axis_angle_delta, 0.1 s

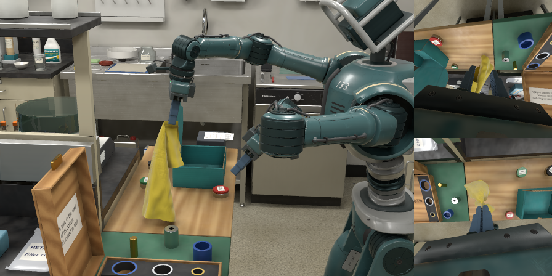R 578 -1 308, 20 1 -98, 20 -98 3, 2. L 382 92 208, 57 -17 -81, 33 94 3, 35. Base. Camera 339 1445 760, 9 -94 -33, -100 -10 1

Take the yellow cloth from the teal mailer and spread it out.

right position: -0.7 0.3 -2.4; rotation: 0.17 0.45 -0.88 7.4; gripper: 0.0
left position: 0.5 -1.9 -2.3; rotation: -0.18 -0.56 0.81 8.6
base: 0.0 0.0 0.0
